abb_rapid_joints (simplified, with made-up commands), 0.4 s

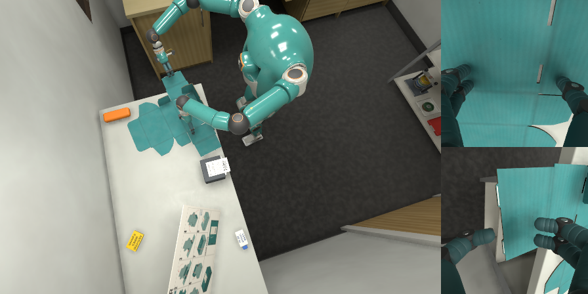R joints 78 65 -74 71 121 -70 -82, 538 -265 18, -5 48 -88, -8 87 48, 46, tips 0 -32 129, 12 31 130, -12 31 130. L joints 96 40 -87 78 91 -74 -28, 549 93 18, 6 0 -100, -7 100 -1, 113, tips 0 66 145, 12 -65 146, -12 -64 147. Torso joints 469. Base. Camera 552 620 1145, -10 -27 -96, -92 39 -1
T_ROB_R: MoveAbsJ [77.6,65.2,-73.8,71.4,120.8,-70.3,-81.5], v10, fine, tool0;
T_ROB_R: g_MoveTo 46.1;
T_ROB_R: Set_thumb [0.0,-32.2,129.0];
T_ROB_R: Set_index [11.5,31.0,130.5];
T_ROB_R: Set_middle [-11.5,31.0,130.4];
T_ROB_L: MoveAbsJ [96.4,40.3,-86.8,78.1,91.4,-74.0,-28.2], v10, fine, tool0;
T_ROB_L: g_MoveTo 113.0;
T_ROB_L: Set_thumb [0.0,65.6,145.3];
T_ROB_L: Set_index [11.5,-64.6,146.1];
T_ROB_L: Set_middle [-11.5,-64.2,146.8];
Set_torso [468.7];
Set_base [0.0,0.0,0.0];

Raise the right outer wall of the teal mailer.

T_ROB_R: MoveAbsJ [77.2,62.4,-76.1,71.1,120.5,-66.4,-80.6], v100, fine, tool0;
T_ROB_R: g_MoveTo 46.4;
T_ROB_R: Set_thumb [0.0,-31.9,129.3];
T_ROB_R: Set_index [11.5,30.7,130.6];
T_ROB_R: Set_middle [-11.5,31.3,130.3];
T_ROB_L: MoveAbsJ [95.5,39.8,-87.6,77.7,90.5,-73.1,-28.2], v30, fine, tool0;
T_ROB_L: g_MoveTo 97.8;
T_ROB_L: Set_thumb [0.0,61.5,146.5];
T_ROB_L: Set_index [11.5,-60.6,148.1];
T_ROB_L: Set_middle [-11.5,-64.1,146.9];
Set_torso [467.8];
Set_base [-0.1,0.0,0.0];
